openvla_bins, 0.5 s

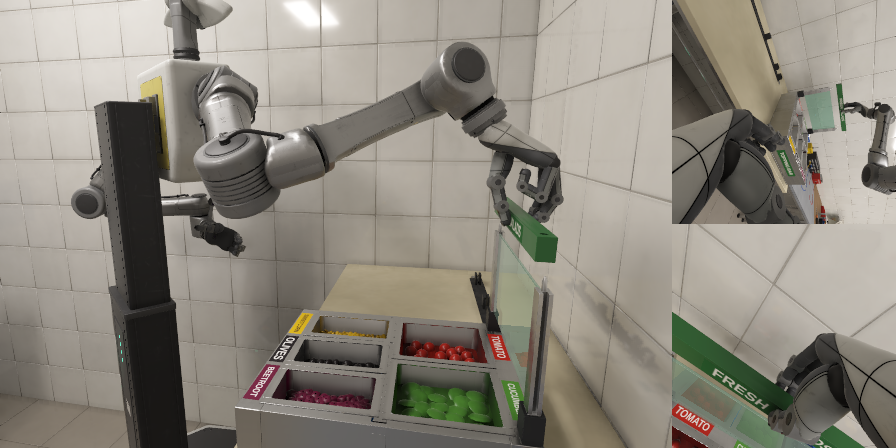R 282 -11 645, 0 98 21, 98 4 -20, 17, tips 15 32 134, 25 65 135, 7 64 135, -12 47 60. L -331 31 1197, 3 -3 -100, -90 -43 -1, 104, tips 9 10 133, 25 -112 135, 6 -113 135, -11 -113 131. Base. Camera 490, -1 -98 -21

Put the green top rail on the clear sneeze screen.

130 136 130 128 125 126 4 128 128 128 128 128 128 128 128 128 128 128 128 128 128 128 128 128 128 255 128 128 128 128 128 128 128 128 128 128 128 128 128 128 128
